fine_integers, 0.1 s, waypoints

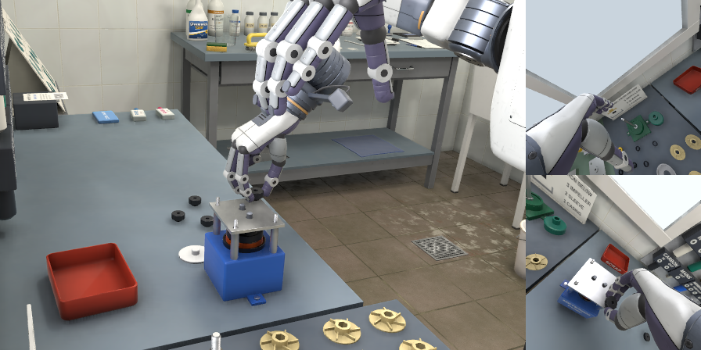R 481 -224 139, -1 -1 -100, 100 -1 -1, 16, tips 15 32 124, 25 62 126, 6 63 125, -10 43 56, -22 42 51. L 573 116 391, 0 0 -100, -100 0 0, 96, tips 15 12 123, 21 -106 124, 4 -106 125, -13 -107 122, -28 -104 102. Base. Camera 819 528 505, -39 -84 -38, -92 39 6
48147,-22389,13893,-22264,-22134,285,1600,1461,3158,12361,2477,6214,12550,576,6301,12472,-997,4316,5583,-2194,4213,5089,57263,11584,39059,22206,-22205,15,9600,1509,1199,12309,2107,-10566,12423,399,-10620,12529,-1252,-10689,12155,-2813,-10438,10221,0,0,0

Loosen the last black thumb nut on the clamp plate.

48068,-22573,13893,-19865,-24384,20,171,1721,5070,11686,2194,5030,12118,557,5346,12078,-1008,4340,5571,-2158,4214,5080,57252,11599,39139,22211,-22207,9,9600,1509,1199,12309,2107,-10566,12423,399,-10620,12530,-1252,-10689,12154,-2813,-10438,10221,-3,-22,-4
